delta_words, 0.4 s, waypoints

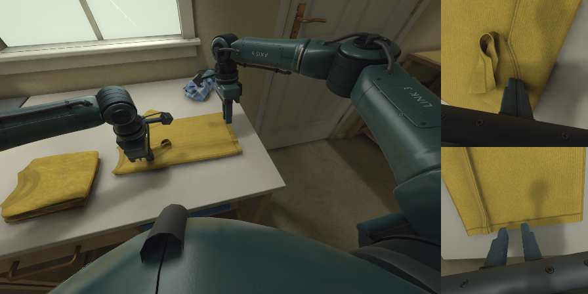R 24 367 457, 5 98 -17, -24 18 95, 22. L -216 405 321, -4 99 17, 24 17 -96, 0. Base. Head -14 49. Camera 1225, 0 75 66, 100 0 0

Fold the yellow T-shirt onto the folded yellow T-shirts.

R right 0 L left 28 up 6 away 116 tipnear 7 tipright 2 open 5 B500500500
